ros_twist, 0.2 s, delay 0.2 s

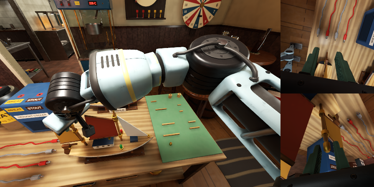R 434 214 265, 25 43 -87, -86 51 0, 26. L 405 405 326, 0 20 -98, 100 0 0, 34. Base. Head -8 39. Camera 189 -11 585, 77 -10 -63, -13 -99 0

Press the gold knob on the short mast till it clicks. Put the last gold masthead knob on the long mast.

right_twist: {linear: {x: -0.006, y: -0.002, z: 0.069}, angular: {x: 0.00, y: 0.00, z: 0.00}}
right_gripper: {position: 0.026}
left_twist: {linear: {x: 0.014, y: -0.082, z: 0.000}, angular: {x: -0.08, y: 0.05, z: -0.45}}
left_gripper: {position: 0.034}
cmd_vel: {linear: {x: 0.000, y: 0.000}, angular: {z: 0.00}}
head: {pan: 0.00, tilt: 0.00}
